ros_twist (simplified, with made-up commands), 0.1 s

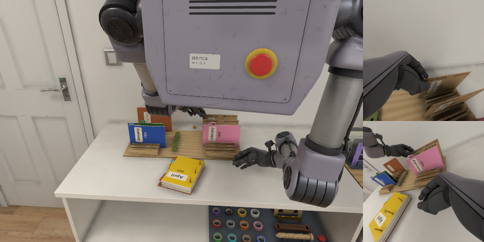R 353 -32 82, -19 86 -47, 98 13 -15, 4, tips 15 37 125, 21 57 125, 5 57 125, -12 57 122, -30 58 110. L 657 156 128, 10 -70 -71, -99 -16 2, 9, tips 15 -34 124, 21 -59 125, 5 -59 126, -11 -40 66, -27 -38 59. Base. Camera -479 -27 690, 86 23 -46, 25 -97 -2

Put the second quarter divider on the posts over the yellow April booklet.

right_twist: {linear: {x: 0.000, y: 0.000, z: 0.000}, angular: {x: 0.00, y: 0.00, z: 0.00}}
right_gripper: {position: 0.004}
right_thumb: {thumb_x: 0.000, thumb_y: 0.000, thumb_z: 0.000}
right_index: {index_x: 0.000, index_y: 0.000, index_z: 0.000}
right_middle: {middle_x: 0.000, middle_y: 0.000, middle_z: 0.000}
right_ring: {ring_x: 0.000, ring_y: 0.000, ring_z: 0.000}
right_little: {little_x: 0.000, little_y: 0.000, little_z: 0.000}
left_twist: {linear: {x: 0.000, y: 0.000, z: 0.000}, angular: {x: 0.00, y: 0.00, z: 0.00}}
left_gripper: {position: 0.010}
left_thumb: {thumb_x: 0.000, thumb_y: 0.000, thumb_z: 0.000}
left_index: {index_x: 0.000, index_y: 0.000, index_z: 0.000}
left_middle: {middle_x: 0.000, middle_y: 0.000, middle_z: 0.000}
left_ring: {ring_x: 0.000, ring_y: 0.000, ring_z: 0.000}
left_little: {little_x: 0.000, little_y: 0.000, little_z: 0.000}
cmd_vel: {linear: {x: 0.000, y: 0.000}, angular: {z: 0.00}}
